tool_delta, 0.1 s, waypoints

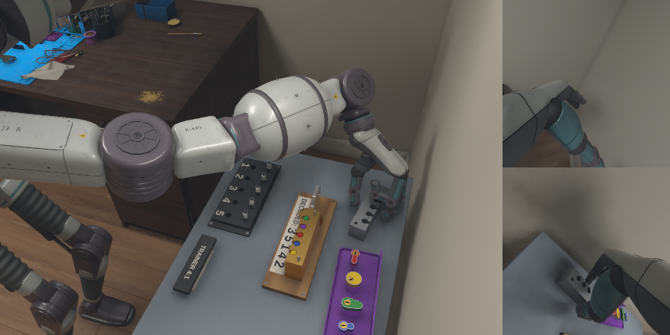R 217 765 636, -26 89 -37, 84 3 -54, 29, tips 21 24 153, 22 92 155, 9 54 93. L 45 346 1106, 67 57 -47, -49 -14 -86, 119, tips 21 13 152, 30 -130 154, 6 -130 154. Camera 1642, -4 71 71, 100 6 0

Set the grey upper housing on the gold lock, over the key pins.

R500500500499501499500t500502500i499499500m500500500 L500500500
